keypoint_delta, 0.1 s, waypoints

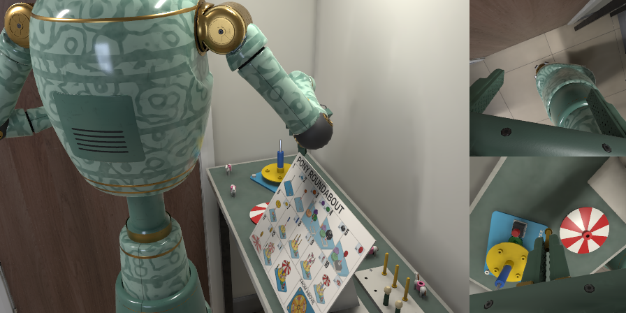R 185 668 1322, 6 100 -4, -36 -2 -93, 6. L -410 690 1373, 7 98 20, 94 0 -33, 110. Base. Camera 866, -2 46 89, 100 4 0

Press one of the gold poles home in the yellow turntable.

R483506529501499496505500507 L501500501498500498498500498 B500500501
